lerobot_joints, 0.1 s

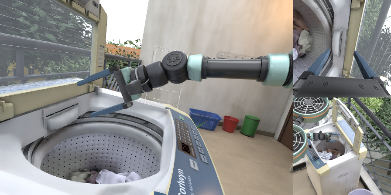R joints -44 38 108 93 -2 -26 50, 508 -298 916, 61 -62 -50, 35 -35 87, 80. Torso joints 730. Camera 641 113 1040, -61 -76 -22, -79 58 17
{"j1.pos": -43.9, "j2.pos": 37.8, "j3.pos": 108.0, "j4.pos": 92.7, "j5.pos": -1.9, "j6.pos": -26.3, "j7.pos": 49.9, "grip.pos": 100, "t1.pos": 729.5}

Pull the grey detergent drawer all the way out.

{"j1.pos": -44.1, "j2.pos": 38.3, "j3.pos": 108.0, "j4.pos": 93.9, "j5.pos": -2.6, "j6.pos": -27.2, "j7.pos": 50.3, "grip.pos": 100, "t1.pos": 704.6}
